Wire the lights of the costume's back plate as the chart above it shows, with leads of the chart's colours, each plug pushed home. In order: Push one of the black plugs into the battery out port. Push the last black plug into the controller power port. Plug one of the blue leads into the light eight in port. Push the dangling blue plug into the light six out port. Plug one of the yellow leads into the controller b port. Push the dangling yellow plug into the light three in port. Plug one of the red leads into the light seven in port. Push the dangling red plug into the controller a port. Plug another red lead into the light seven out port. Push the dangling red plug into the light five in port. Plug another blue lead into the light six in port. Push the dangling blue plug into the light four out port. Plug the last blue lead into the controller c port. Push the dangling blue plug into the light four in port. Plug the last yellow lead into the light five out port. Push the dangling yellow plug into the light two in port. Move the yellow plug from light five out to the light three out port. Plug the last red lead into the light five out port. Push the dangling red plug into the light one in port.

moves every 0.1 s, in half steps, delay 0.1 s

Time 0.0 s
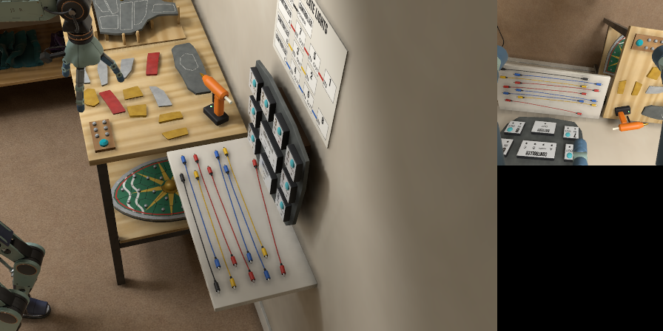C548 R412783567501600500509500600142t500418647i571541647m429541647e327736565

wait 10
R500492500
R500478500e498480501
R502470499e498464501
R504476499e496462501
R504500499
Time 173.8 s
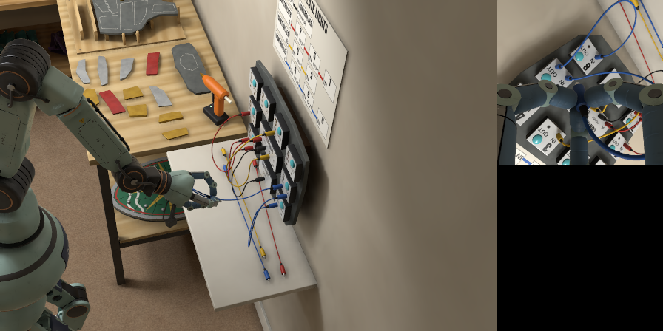C548 R496832519583552518457542580008t500488631i512506632m490504632e391731517

R567450505452462463500
R578466512452462463500m523492481
R584484519456464462500
R589496521458466463500
R583504523472474471500
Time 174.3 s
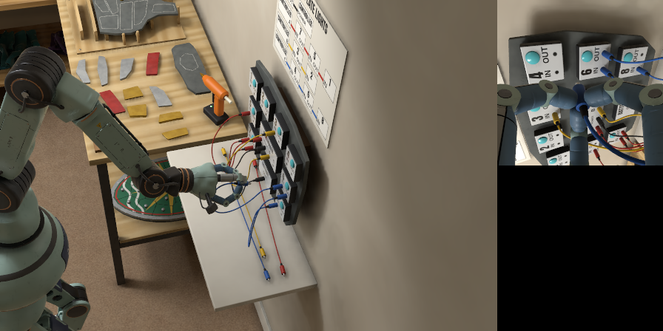C548 R515819522590532530459585534007t500488631i512506632m491504632e402735515

R573504522485484480500
R556502517494492489500
R540500512
R520500508
hold
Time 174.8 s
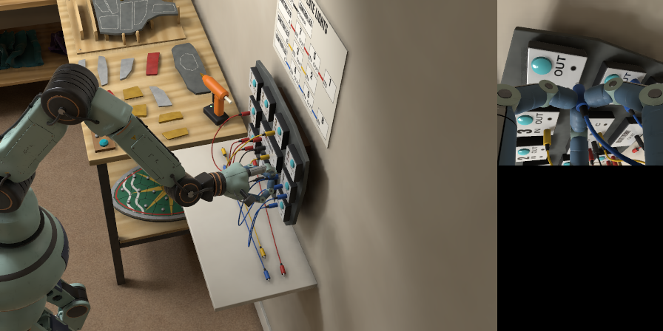C548 R532819527589523539470594515007t500488631i512506632m491504632e416744513

hold
hold
R511502501501504497500
R522502503503506495500
R523502505i478489480m523493480
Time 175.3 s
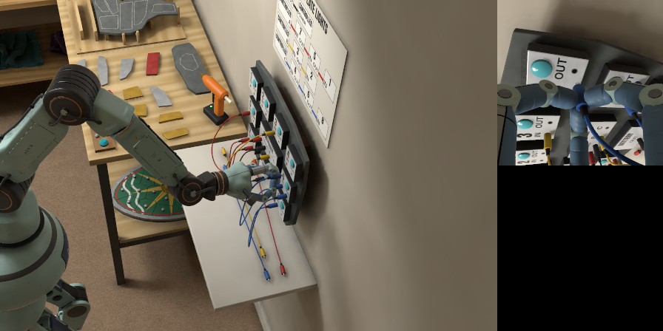C548 R534819527590522538470594516007t500488631i512506632m491504632e418744514

R518500504
R516500505
R516500505
R516500505
R518500504
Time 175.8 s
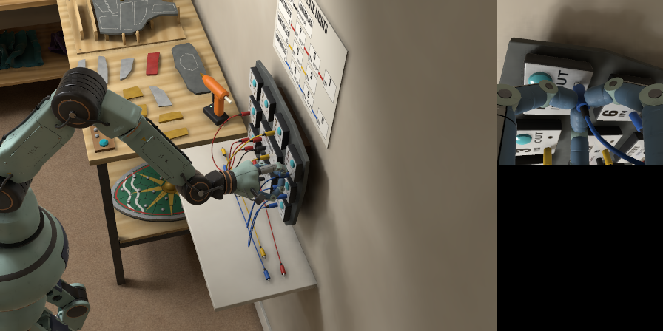C548 R539819529591520536472594517007t500489630i512507632m491505632e421747514

R523500505
R523500507
R521502506t500512492i478488481m523492481
Rt500512492m521487481
hold
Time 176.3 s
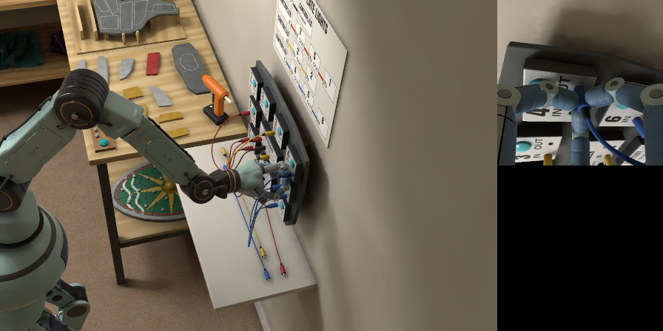C548 R541819529591520536472594517008t500489629i512507631m491506631e422748515

hold
hold
R509502501t500508494i485491489m515491488
R504502501t500502499i496497498m504498498
R502502499t500499500i501501500m499501500
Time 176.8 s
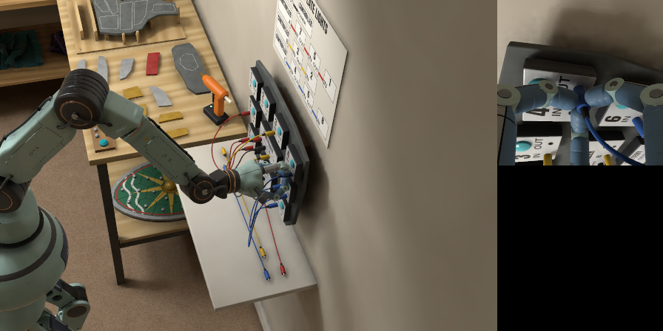C548 R541819529591520536472594517008t500488630i512507631m491505631e422748515

R499500498t500497500i503502500m497503500
R495500497t500493501i505504500m494505500
R488500496t500493501i505504500m493505500
R475500494t500495502i503502501m494504501
R463500491t500495502i503502501m495503501
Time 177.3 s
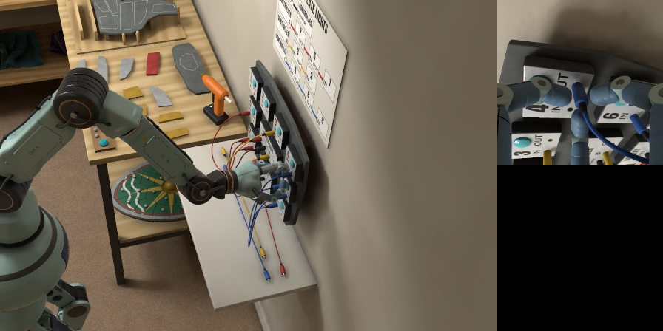C548 R539819529591520536472594517022t500482631i517510632m484509632e421747514

R449500485501502502500i502501501
R435500481503506508500
R415500478508516516500
R401502474513526525500
R396504473517534532500
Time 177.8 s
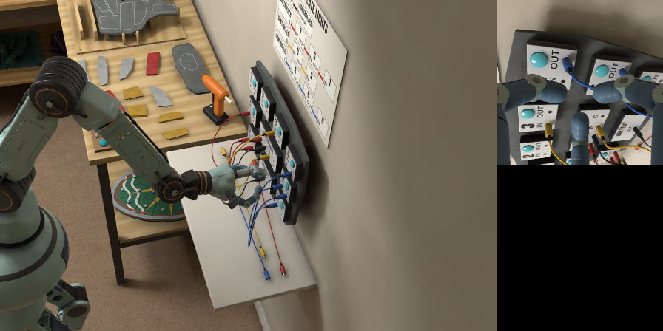C548 R521820523592527529466591524029t500478633i519511632m480512632e410740514

R401510474518538536500
R412528468521540537500
R426550461521542539500
R446570457523542543500
R466582454523542545500
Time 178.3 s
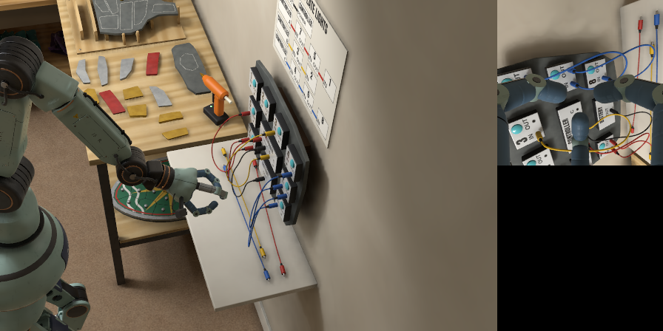C548 R497829513585553504453570555029t500478633i519512633m480512633e388731518

R481590454523544545500
R489594455523544545500
R494594456521546544500
R496592455518546542500
R498596454518550542500
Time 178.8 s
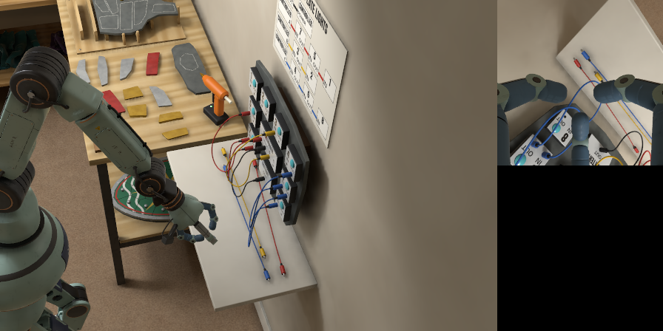C548 R492855501554583490461535585029t500478633i519512633m480512633e401735516

R500594456515550539500
R503596459514550537500
R510598465516552537500
R520600472519552534500
R532600483520548529500
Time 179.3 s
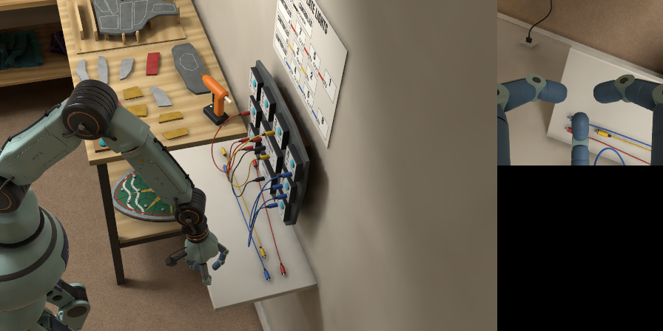C548 R492882490515598489498512599029t500478633i519512633m480512633e426751510

R551588500518538522500
R566576514515528512500
R580554524509514503500
R589536528503504497500
R585520527501498496500
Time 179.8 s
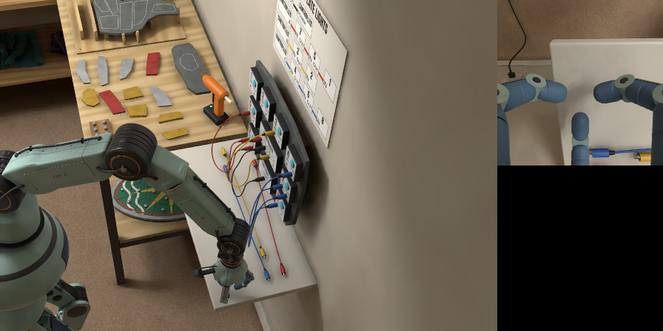C548 R509902493499600500524500597029t500478633i519512633m480512633e447778505

R570508521
R554502518
R540500512
R523500505
R507500502
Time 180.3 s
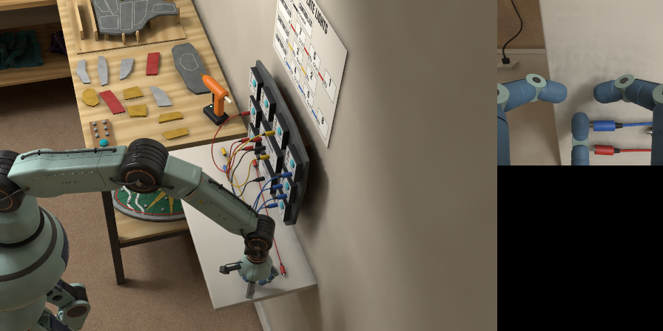C548 R525904498500600500523500597029t500478633i519512633m480512633e453793508

hold
hold
R511500513
R521500527
R526502536
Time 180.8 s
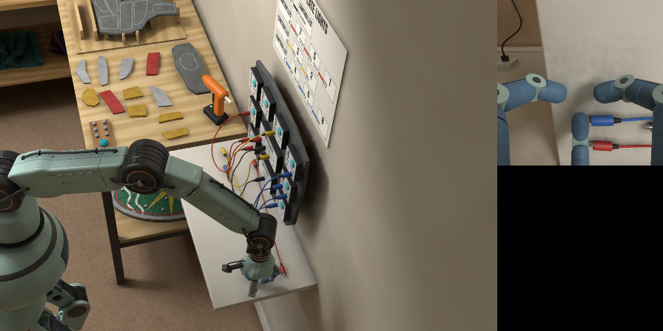C548 R526904500500600500523500597029t500478633i519512633m480512633e453794509

R530502539
R526510534499500498500
R519518525
R511520513
R506518504
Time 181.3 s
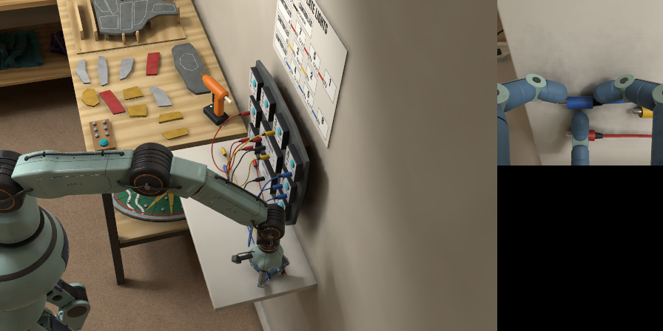C548 R533906508501600500523500597029t500478633i519512633m480512633e456802513

R501512502
R500504500
hold
Rt500506500i496497500m504497500
hold
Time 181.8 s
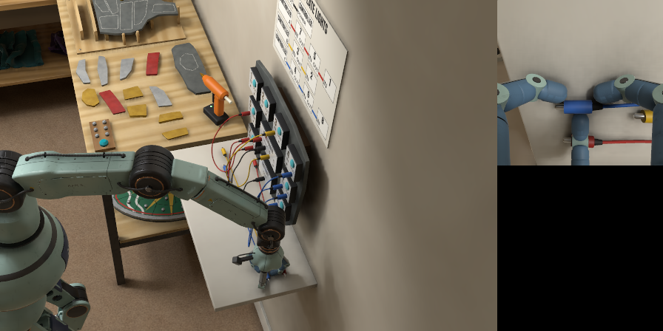C548 R533908509501600500522500597029t500478633i519511632m480512632e456804513

hold
Rt500504500i496498500m504498500
Ri496498500m504498500
Rt500501500i496498500m501500500
Rt500500499i499499499m502499499
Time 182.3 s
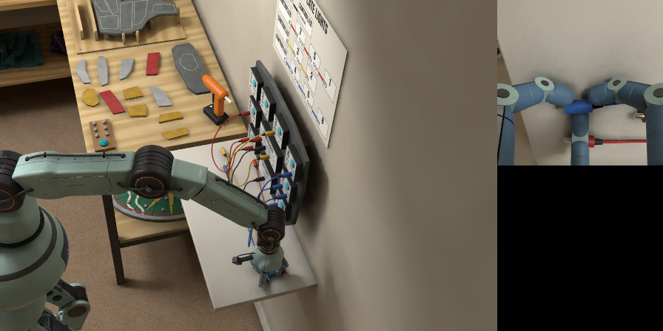C548 R533908509501600500522500597016t500485633i514508633m485509633e456804513

Rt500502498i496498497m505497497
hold
Rt500503499m506497497
Ri496499498
Rt500502499
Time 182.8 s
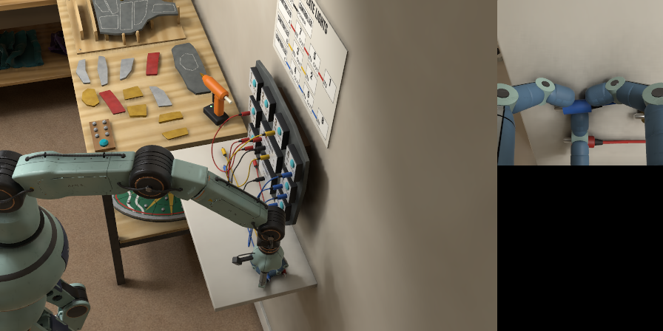C548 R533908509501600500522500597014t500486632i514507632m486508632e456804513

hold
R499500498
R488496483
R474492466
R453494454i495500498
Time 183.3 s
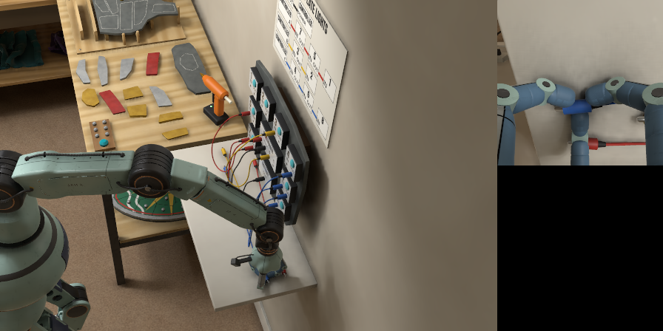C548 R531908506501600500522500597014t500486632i514507632m486508633e456803513

R434498452m505497497
R420500461
R415500471
R412500483
R417498490
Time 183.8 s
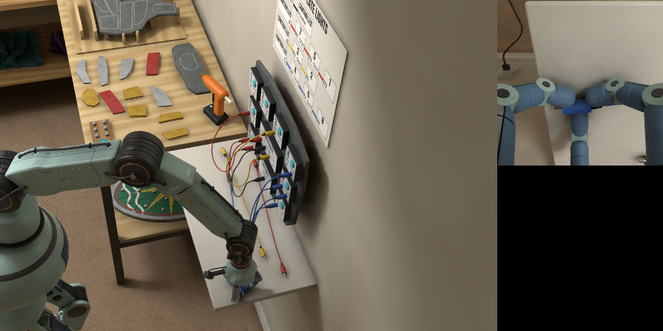C548 R512908496502600500523500597014t500486632i513507632m485508633e451786507

R426500493
R440502497
R456504500
R468506500499502503500t500501500i497500499m504498498
R483504499493502498500t500501500i499500500m502499499
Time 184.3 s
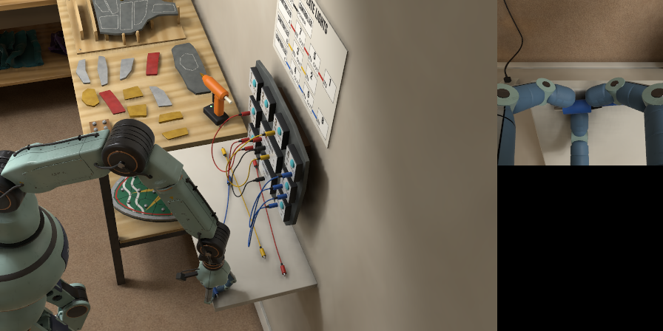C548 R495908494502600500523500597014t500486632i513507632m485508633e445776506

R496502499484500495500t500499500i501501500m499501500
R498502501474500492500t500497500i503502500m497502500
R498502501467500488500
R499502503462502487500
R501502504461502485500
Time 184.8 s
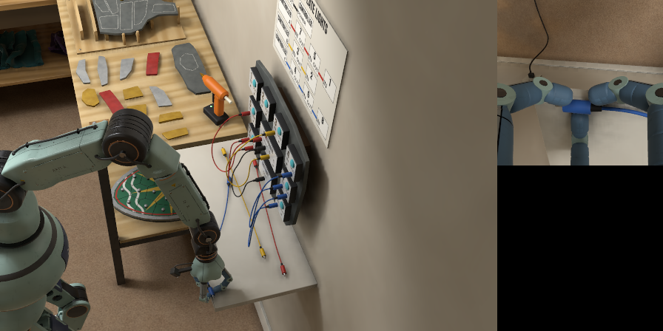C548 R493909494509597479524519595020t500483632i516509632m483509632e444773512

R501502502459502484500
R501502502457502485500
R503504501452502482500
R502504499440504478500m499501502
R503504501437504476500
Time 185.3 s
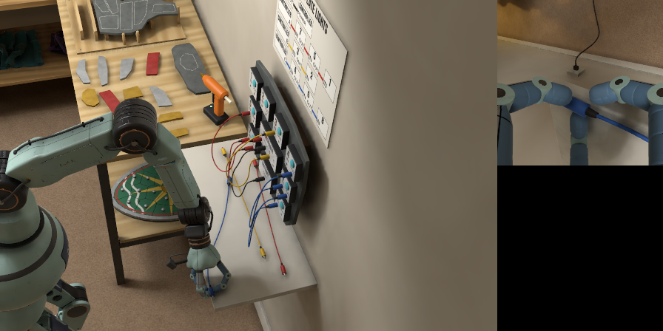C548 R494908493522578442532550580021t500483632i516509632m483509632e447778525

R503502501444504478500m499502502
R501502502458502482500t500504501i496498501m505499501
R500500500478502490500m505499500
Rt500504500i496498500m506498499
Rt500499500i494498499m506498499
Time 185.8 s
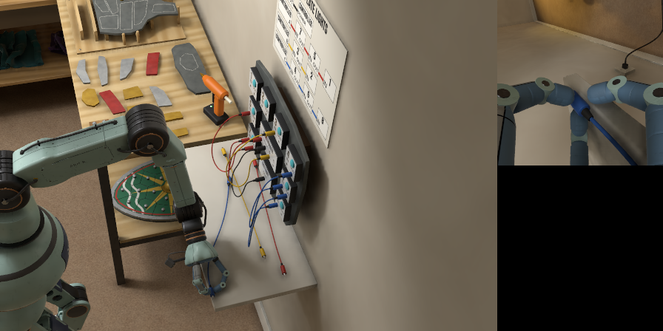C548 R494908493530550419543569558016t500485633i515507634m485508633e451794538

Ri494498499m501500499
Ri494498499
Rt500501499i498500498m501500499
Rt500503498i496499497m505498498
Rt500504498i494499496m506497497
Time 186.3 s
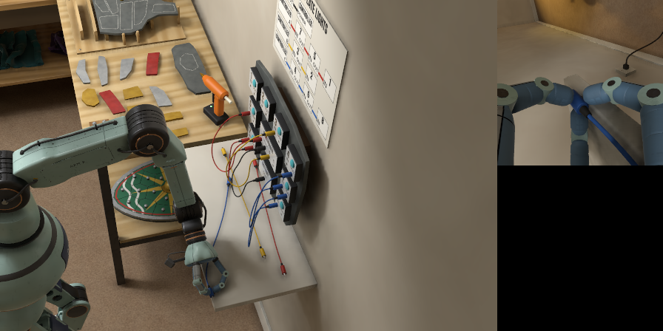C548 R494908493530550418543570558013t500484633i512505633m487507632e451794539

Ri495499497m505498498
Ri494499496m504498498
hold
hold
R501476504t500505497i492498495m506496496
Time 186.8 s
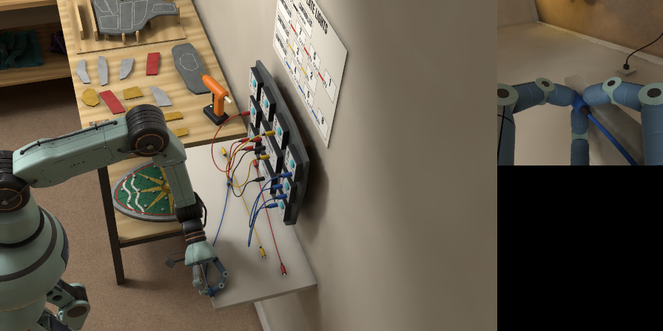C548 R494908493530549418543570558011t500485632i512505633m488507632e451794539

R499446511501502497500t500510493i486494489m513492490
R490420520506508492500t500515489i480490483m519489482
R479406526510518484500t500512492i485492489m517491486
R474404530517532475500i486493490
R473406532524546469500t500513491i484492488m519490484
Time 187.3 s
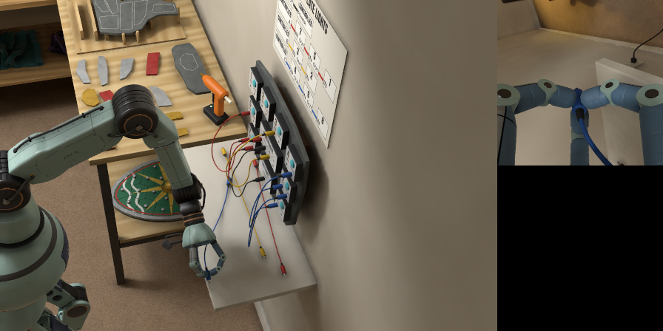C548 R491889497527552419554562557008t500487632i510504631m489506632e445779540

R472412530529552465500t500514489i482491485m521488481
R473418528530556463500t500515488i481490484m521488480
R473420528532556462500
R475422527532554464500
R473420528537556465500t500516488i479489482m522487480
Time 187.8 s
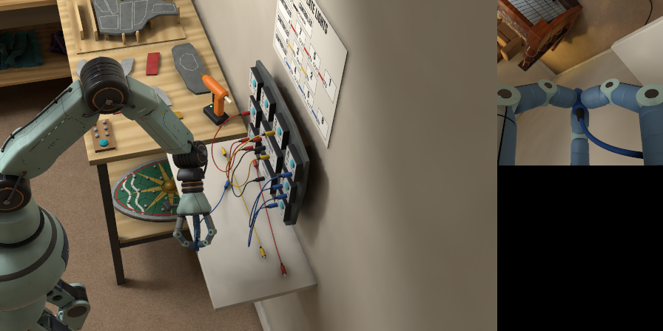C548 R483867506510568427591523534007t500488632i510504631m489506632e429757537

R473422528537556467500
R473420526537556467500
R473420528539554466500
R471420528539554466500
R471422528539554466500
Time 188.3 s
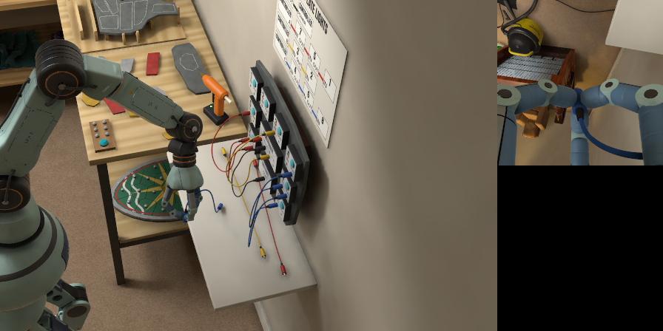C548 R475846514505588453598487486007t500487632i509504631m489506632e408739529

R471420528542554467500
R470420529544552469500
R470418529544550469500
R468418530544548469500
R467414534546548468500
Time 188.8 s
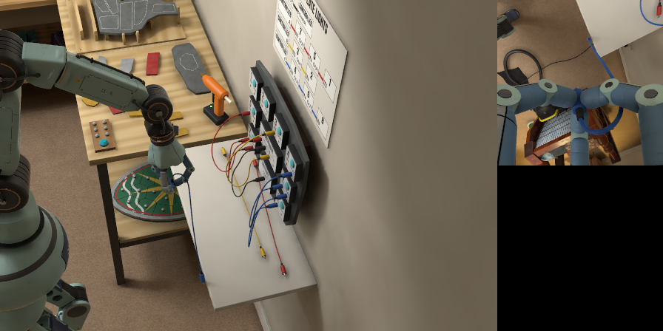C548 R467825523519597485573476436007t500487632i509504631m489506632e381729521

R464416537546548468500
R460436545550544473500
R461466549550542479500
R482524535548546486500
R504580518544552494500
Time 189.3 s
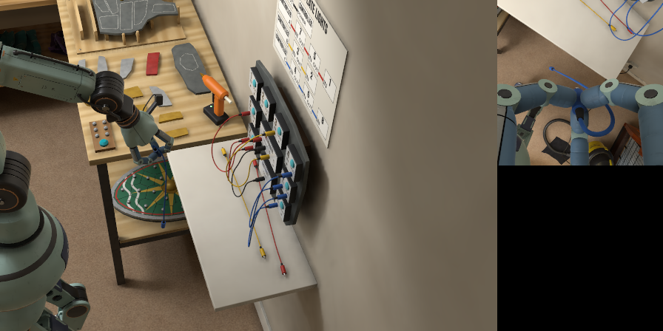C548 R458809535543589515534500406007t500487632i509504631m489506632e350728517

R524604509534554493500
R540606506525554487500
R556594505520550483500
R573582505515550480500
R589562509515546474500
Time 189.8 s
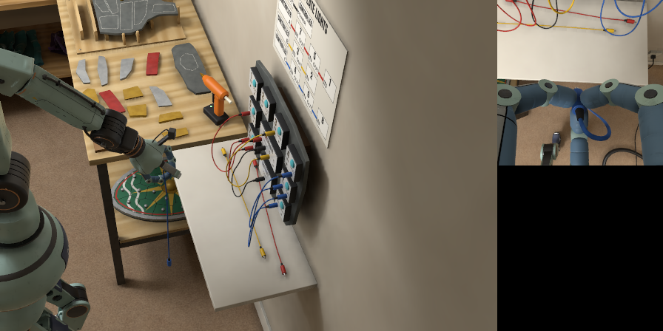C548 R469834538560579514488527404007t500488632i509504631m489505632e364727518

R599548512518544465500
R603536519525540454500t500517487i479489481m524488479
R601530519530534450500
R602522523537524446500
R598516529541512444500
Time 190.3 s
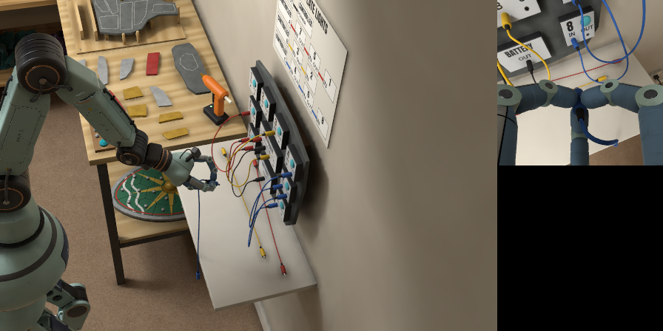C548 R497844541587550501469556424007t500488632i509504631m489506633e399735527

R586512543544496448500
R573510554539486453500
R568510553530484463500
R563508544517488475500
R554506531508492485500
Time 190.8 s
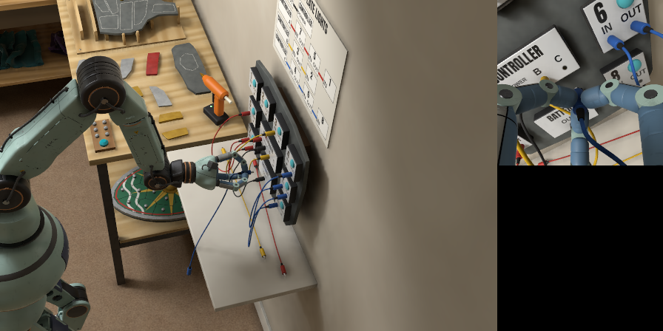C548 R518845553598510516499585448007t500488632i509505631m489506633e428755535

R540504518502496493500
R524504509t500515488i480489482m522488480
Rt500512491i484491487m518490485
hold
hold
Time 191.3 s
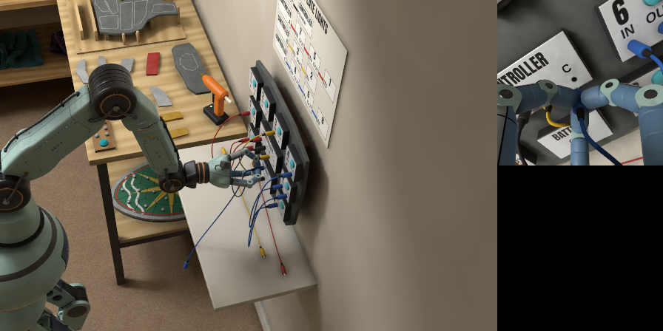C548 R526845556598505518505586450007t500488632i509504631m489506633e434761537

R508498504501496502500
R516496505499492503500
R518496504
R516500503
R516500503500498500500
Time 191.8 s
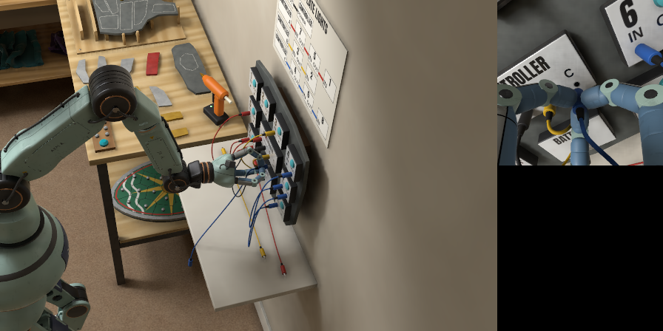C548 R529844557597506522506586449007t500488632i509504632m489506633e434761535

R518500504
R516500505
R519500506t500514490i482490485m520489483
R523500507t500516488i480489482m522488480
R523500507t500517487i478488480m524486478
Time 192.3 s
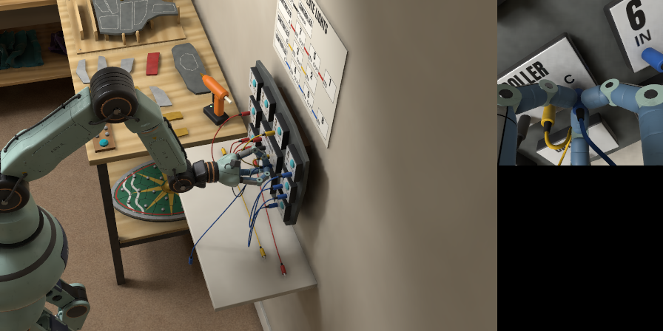C548 R532844558597506522506586450007t500488632i509505631m489506633e435763535

hold
hold
R509500503
R503500501t500513490i482491485m519489483
R500500500t500503496i495498494m507496493
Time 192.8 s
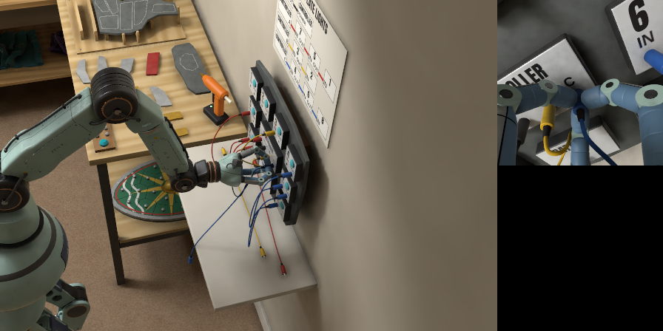C548 R533844558597506522506586450007t500488632i509505631m489506633e435763535

R498500501t500493500i506504500m496502499
R493500498t500491501i509506501m493504500
R486500496t500491502i509506503m492505501
R474500492t500496501i506504502
R465498490t500496500i505503501m495503501
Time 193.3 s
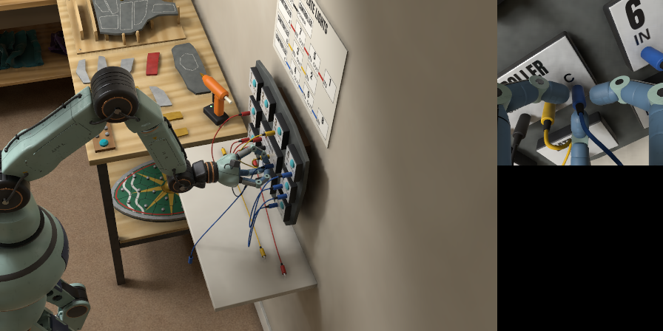C548 R531845558597506522506586449024t500479633i517510632m483510632e435762535

R451498485497500503500t500497500m497502500
R437500481490500509500t500497500
R428498480471496520500
R426498480452490528500
R432498480445486531500
